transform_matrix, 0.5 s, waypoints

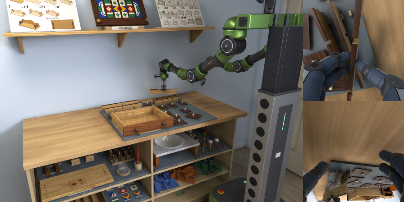R 759 -51 134, -19 46 -87, -93 -37 1, 84, tips 0 -51 145, 12 50 147, -12 50 147. L 759 316 124, -8 4 -100, 90 -43 -9, 1, tips 0 9 144, 12 -10 146, -12 -10 146. Base. Camera -1036 1359 723, 84 -43 -32, -46 -89 -1
right matrix: 0.318 -0.929 -0.191 0.759 -0.806 -0.371 0.462 -0.051 -0.500 0.007 -0.866 0.134; gripper: 0.084; thumb: 0.000 -0.051 0.145; index: 0.012 0.050 0.147; middle: -0.012 0.050 0.147
left matrix: 0.431 0.899 -0.075 0.759 0.903 -0.429 0.043 0.316 0.006 -0.086 -0.996 0.124; gripper: 0.001; thumb: 0.000 0.009 0.144; index: 0.012 -0.010 0.146; middle: -0.012 -0.010 0.146
base: 0.000 0.000 0.000

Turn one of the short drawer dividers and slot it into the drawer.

right thumb: 0.000 -0.052 0.146
left matrix: 0.776 0.629 -0.055 0.736 0.631 -0.773 0.068 0.316 0.000 -0.087 -0.996 0.131; gripper: 0.000; thumb: 0.000 -0.021 0.124; index: 0.012 0.016 0.132; middle: -0.012 0.016 0.132
